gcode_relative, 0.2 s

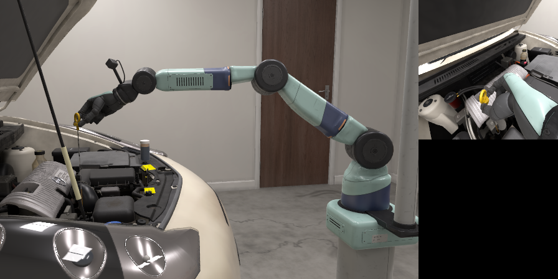R 159 879 1064, -38 63 -67, 84 54 2, 7, tips 16 32 124, 16 61 125, 7 45 63, -10 43 56, -22 41 51. Camera -1082 713 1211, 97 -18 -17, -19 -98 0

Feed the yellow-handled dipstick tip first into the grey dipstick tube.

G91 G1 X0.6 Y0.2 Z-32.9 A-1.6 B-0.8 C-0.5 S0.0
M100 (thumb) 0.2 -2.0 1.0
